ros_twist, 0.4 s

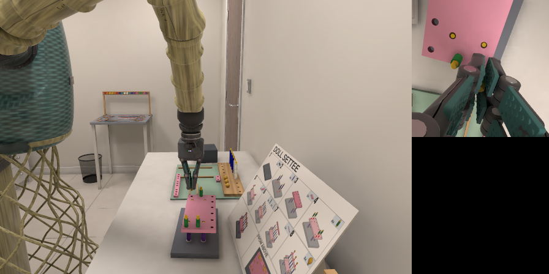R 577 -230 128, 0 0 -100, -96 28 0, 4. Base. Camera 412 -1042 493, 25 94 -25, 97 -25 0

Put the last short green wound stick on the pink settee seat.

twist: {linear: {x: 0.000, y: -0.006, z: -0.027}, angular: {x: 0.00, y: 0.00, z: 0.01}}
gripper: {position: 0.001}
cmd_vel: {linear: {x: 0.000, y: 0.000}, angular: {z: 0.000}}
